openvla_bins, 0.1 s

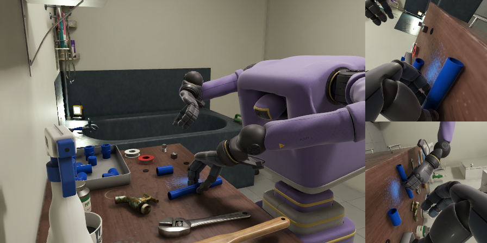R -9 6 915, -56 81 -19, 38 4 -92, 50, tips 17 7 106, 26 73 107, 7 73 107. L 38 168 738, -47 88 6, 54 35 -77, 15, tips 14 -22 105, 26 -53 106, 7 -53 106. Camera 1172, 0 -97 -23

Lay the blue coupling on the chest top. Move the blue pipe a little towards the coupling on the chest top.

128 128 128 128 128 128 156 128 128 128 128 128 128 128 128 128 128 128 128 128 128 128 2 128 135 130 128 124 130 128 125 129
